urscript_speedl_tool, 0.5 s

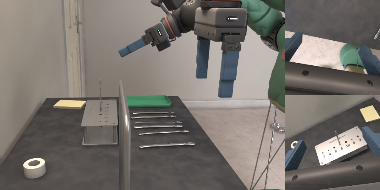R -38 121 804, -86 50 11, 15 5 99, 110. L 125 122 480, 0 100 0, -11 0 99, 110. Camera 374, 1 30 95, 100 -2 0

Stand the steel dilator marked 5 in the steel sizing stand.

halt
